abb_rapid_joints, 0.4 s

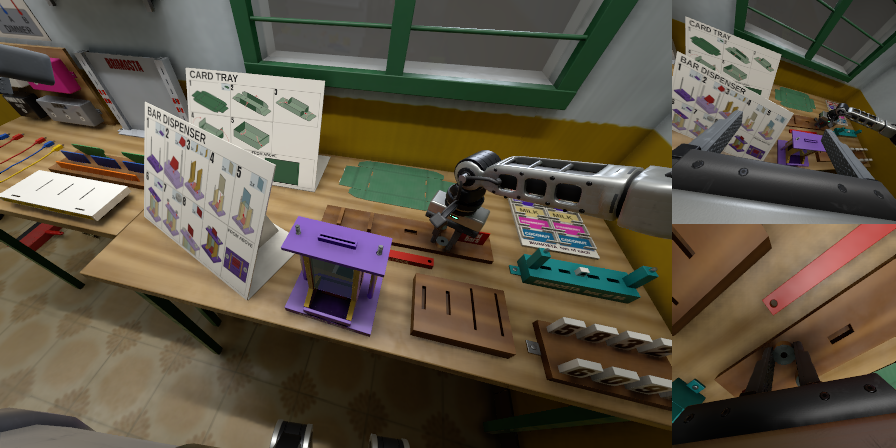R joints 79 30 -106 69 -91 67 -111, 527 -200 30, 0 0 -100, 49 87 0, 27. L joints 17 60 51 137 -79 100 30, 319 315 446, 77 -41 -50, -33 -91 24, 110. Torso joints 435. Base. Camera 118 10 526, 65 8 -75, 12 -99 0
T_ROB_R: MoveAbsJ [79.3,30.0,-106.2,68.5,-91.1,66.7,-110.7], vmax, fine, tool0;
T_ROB_R: g_MoveTo 27.2;
T_ROB_L: MoveAbsJ [16.9,59.5,50.7,137.0,-79.3,100.1,30.0], vmax, fine, tool0;
T_ROB_L: g_MoveTo 110.0;
Set_torso [435.3];
Set_base [0.0,0.0,0.0];

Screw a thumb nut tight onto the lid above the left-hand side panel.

T_ROB_R: MoveAbsJ [85.1,30.8,-106.9,75.8,-89.4,70.2,-103.8], vmax, fine, tool0;
T_ROB_R: g_MoveTo 17.3;
T_ROB_L: MoveAbsJ [17.0,59.6,50.7,136.9,-79.3,100.1,30.0], vmax, fine, tool0;
